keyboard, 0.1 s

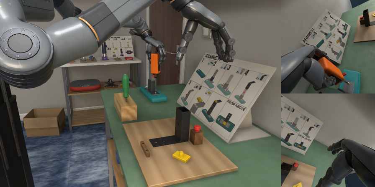R 161 78 539, 0 100 0, 100 0 4, 96, tips 17 -13 122, 29 106 124, 6 107 125, -18 107 121. L 80 184 1099, 2 100 -3, -87 3 49, 35, tips 17 -21 123, 26 -73 125, 6 -73 124, -14 -43 57. Camera 400, 0 32 95, 100 1 0

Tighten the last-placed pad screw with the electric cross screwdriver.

L> f5 x15
